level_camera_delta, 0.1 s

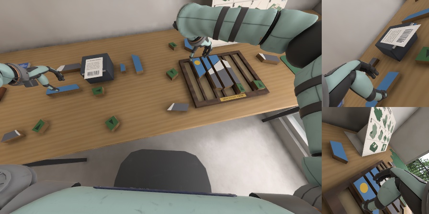R 169 362 417, 1 100 1, 92 -1 40, 57, tips 13 4 105, 20 74 105, 6 74 105. L -438 370 275, 1 100 -1, 7 -1 -100, 41, tips 13 -12 105, 20 -66 105, 5 -67 105. Base. Camera 1239, -1 91 41, 100 1 0

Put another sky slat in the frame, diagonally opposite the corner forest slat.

R450501482499492501501t500500500i500500500m500500500 L478520505500486501501t500500500i500501500m500501500 B500500500
